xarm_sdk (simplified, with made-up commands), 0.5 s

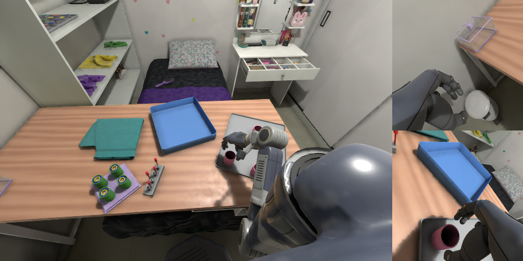R 373 -346 82, 0 0 -100, 98 18 0, 61, tips 14 9 124, 24 84 125, 6 85 125, -10 40 66, -21 39 60. L 342 494 166, 0 0 -100, -61 -80 0, 29, tips 14 -25 124, 24 -69 125, 6 -69 125, -10 -40 66, -21 -39 60. Base. Head -26 49. Camera 102 -34 665, 59 -29 -75, -44 -90 0
right.set_servo_cartesian([373.1, -345.9, 82.2, -179.9, -0.1, 100.2])
right.set_gripper_position(538)
right.move_thumb(14.5, 8.8, 124.0)
right.move_index(23.9, 84.4, 125.3)
right.move_middle(5.9, 84.6, 125.4)
right.move_ring(-9.9, 40.0, 65.7)
right.move_little(-21.5, 38.6, 59.7)
left.set_servo_cartesian([342.3, 494.5, 166.3, 179.9, -0.1, -37.3])
left.set_gripper_position(258)
left.move_thumb(14.4, -24.6, 123.9)
left.move_index(23.6, -69.0, 125.1)
left.move_middle(6.0, -68.7, 125.4)
left.move_ring(-9.7, -40.3, 66.1)
left.move_little(-20.9, -38.7, 59.7)
base.move(0.0, 0.0, 0.0)
head.move(-26.3, 48.6)

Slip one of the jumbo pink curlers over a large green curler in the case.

right.set_servo_cartesian([374.6, -345.9, 52.2, -180.0, -0.1, 100.2])
right.set_gripper_position(460)
right.move_thumb(15.5, 14.8, 124.0)
right.move_index(23.9, 79.0, 125.3)
right.move_middle(5.9, 78.6, 125.4)
right.move_ring(-10.0, 39.9, 65.6)
right.move_little(-21.0, 39.1, 59.4)
left.move_thumb(14.4, -24.8, 123.9)
left.move_middle(6.0, -68.8, 125.4)
left.move_ring(-9.7, -40.3, 65.8)
left.move_little(-20.7, -38.6, 59.6)
base.move(0.0, 0.1, 0.0)
